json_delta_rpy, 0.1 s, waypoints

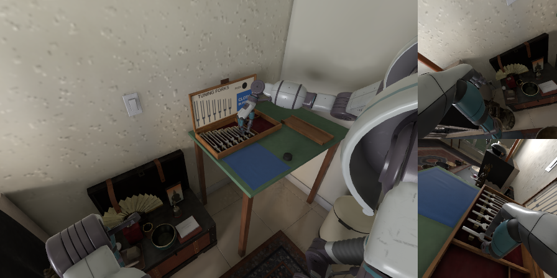R 684 -349 40, -10 -3 -100, 31 95 -6, 7, tips 22 40 153, 24 78 155, 9 56 78. L 562 543 161, 0 0 -100, -100 0 0, 119, tips 21 13 152, 30 -130 154, 6 -130 154. Base. Camera 146 517 748, 56 -56 -61, -73 -68 -5

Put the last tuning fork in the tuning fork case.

{"right": {"position": {"x": 0.5, "y": -0.7, "z": -0.6}, "rotation": {"roll": 0.2, "pitch": -0.4, "yaw": 0.0}, "grip": 0.08, "thumb": {"thumb_x": 0.0, "thumb_y": -2.5, "thumb_z": 0.0}, "index": {"index_x": -0.5, "index_y": 2.5, "index_z": 0.0}, "middle": {"middle_x": 0.0, "middle_y": 0.0, "middle_z": -0.1}}, "left": {"position": {"x": 0.1, "y": -0.1, "z": 0.0}}, "base": {"forward": -0.3, "left": 0.0, "turn_left": 0.0}}
